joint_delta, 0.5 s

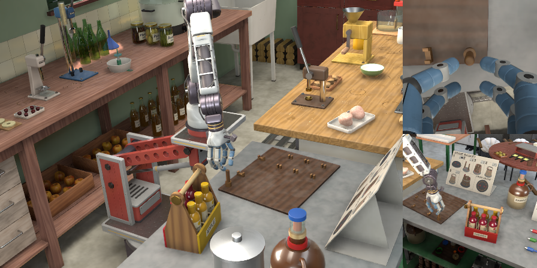R joints 52 17 134 14 24 33, 558 -300 101, 14 -2 -99, -14 -99 0, 26, tips 19 -21 146, 18 21 147, -18 21 147, -18 -21 146. Torso joints 385. Base. Camera 1475 -1804 1110, -50 75 -44, 85 52 -8

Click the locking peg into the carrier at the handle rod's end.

R500536508530456468484t500508501i500491500m500492500r500508501 B500500500
